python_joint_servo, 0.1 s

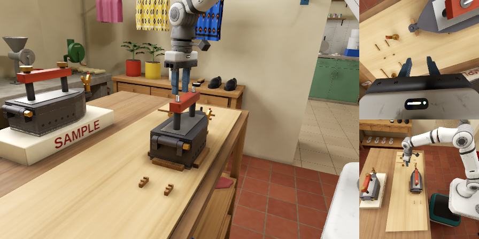R joints 8 35 87 0 58 -8, 647 -81 961, -1 0 -100, 1 100 0, 40. Torso joints 472. Camera 175 529 1139, 57 -75 -34, -78 -62 5
arm.servo_j([0.139, 0.610, 1.519, 0.004, 1.021, -0.133])
arm.gripper.move(0.040)
torso.move(0.472)

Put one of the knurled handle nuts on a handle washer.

arm.servo_j([0.173, 0.738, 1.386, 0.006, 1.014, -0.298])
